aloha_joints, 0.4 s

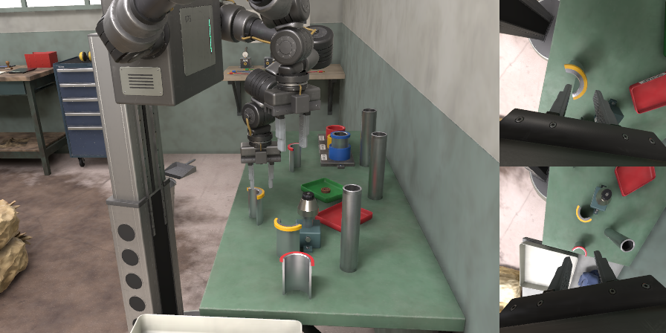R joints 120 36 -124 123 -65 12 -138, 451 -261 330, 0 0 -100, 76 65 0, 42. L joints 80 -12 -114 108 -72 -16 138, 308 -30 123, 0 0 -100, 95 32 0, 42. Torso joints 926. Base. Camera 657 -1190 646, -29 89 -36, 95 30 -4
[1.392, -0.203, -1.994, 1.891, -1.255, -0.287, 2.407, 0.38, 2.088, 0.624, -2.158, 2.149, -1.128, 0.206, -2.401, 0.38, 0.926, 0.000, 0.000, 0.000]

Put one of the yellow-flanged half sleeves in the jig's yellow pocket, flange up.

[1.341, -0.200, -2.037, 1.835, -1.221, -0.325, 2.348, 0.38, 2.088, 0.624, -2.158, 2.149, -1.128, 0.205, -2.401, 0.38, 0.926, 0.000, 0.000, 0.000]
